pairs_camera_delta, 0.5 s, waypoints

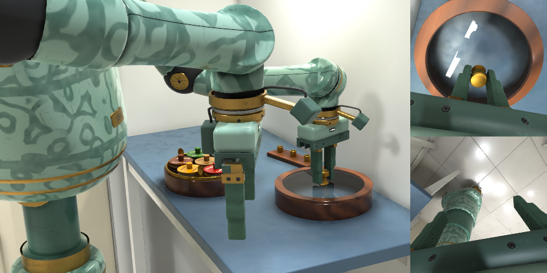R 47 91 813, 5 96 29, -16 30 -94, 110. L 251 83 1369, 5 95 30, -79 22 -58, 25. Base. Camera 550, -5 -96 -29

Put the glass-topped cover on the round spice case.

R: position x=+0 y=+0 z=+0 | L: position x=-52 y=-73 z=+10 rotation rx=+0.4 ry=+10.4 rz=+3.1 grip=-24 | base forward=+0 left=+0 turn_left=+0.0
